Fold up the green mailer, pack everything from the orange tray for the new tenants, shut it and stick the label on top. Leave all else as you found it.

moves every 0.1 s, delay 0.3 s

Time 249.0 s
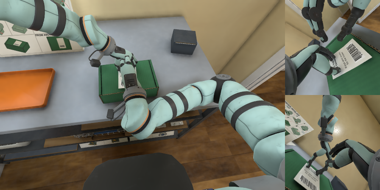C560 R487586326485557581489418556019t513524604i518555605m504556605e564586306 L485603340500600501404501473033t512483604i518439605m503438605e426514292 E492550

R534504518486500497500e541476500
R532507517486500497500e539475497
R530510515486501498500e536476494 Lt500499501i500499500
R520516510491501498500e524487494 Lm500498502
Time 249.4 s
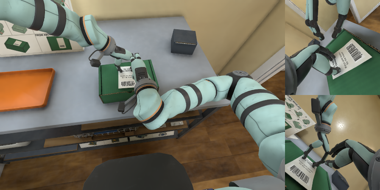C560 R496588330487569571487428568020t513523604i518555605m504556605e576581307 L485603340500600501404501473033t512483604i518439605m503438605e426514292 E492550

R509522505496500499500e511499495
R502521502
R500516501
R499512500 Lt501499500
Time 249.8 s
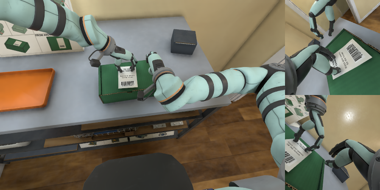C560 R509593336489581558485441580020t513523604i518555605m504556605e591572305 L485603340500600501404500473033t512483605i518439605m503438605e426514292 E492550

R499510500
R499507500 L498508503t501499499
Rt500496501 L499507506
Rt500493501 L501507498
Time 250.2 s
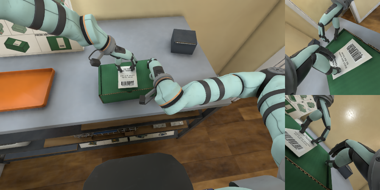C560 R509601337489582557485442580019t513524604i518555605m504556605e592574303 L485603340500600501404500473033t512483605i518438605m503438605e426513292 E492550

Rt500492502 L502506486m499496502
Rt501490502 L503506477t500497500m500495502
R500502501t501489503 L504506473
Rt501488503 L504506472t502499500m501495502
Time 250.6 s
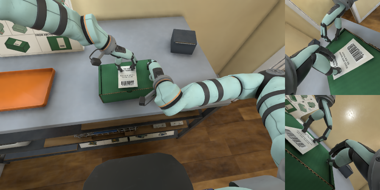C560 R509602337489582557485442580014t512529603i518555605m504556605e592575303 L485603341500600501404501473033t513484604i517439605m503440605e427514293 E492550

Rt500486503 L504505473
Rt500485503 L504505473
R499502501t500484503 L503504474t501501501
R500493501t500484503 L502495483i501500500
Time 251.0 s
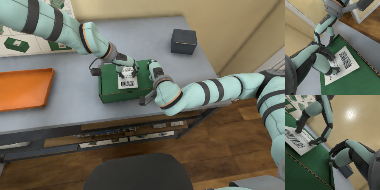C560 R510602336489582556485443580014t513529603i518555605m504556605e592575302 L487603331500600502404501473030t511481604i517438605m503438605e425510289 E492550

R500483501t500483503e500490504 L499484493t500502501
R502475501e501485504 L489477498500499500500t500501500m501500500
R505472500t500502499e506483502 L477476498500497499500m500503499
R515474505t500509498e517477497 L465480499501494497500i499500500m500503498
